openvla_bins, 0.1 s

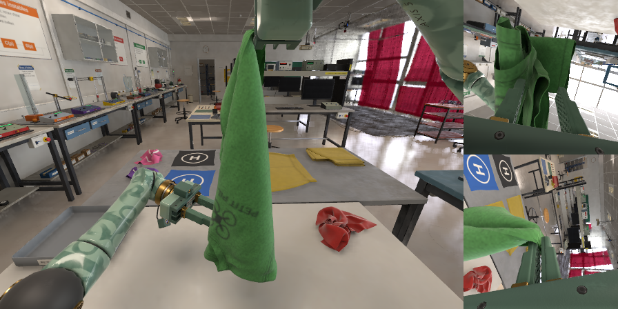R 44 -179 296, -6 -8 100, -1 -100 -8, 4. L -39 146 481, 91 32 -26, 37 -35 86, 42. Base. Head -3 22. Camera 563, 0 -93 -38

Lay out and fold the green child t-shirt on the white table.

128 128 128 128 128 128 14 132 129 127 128 129 128 98 128 128 128 128 128
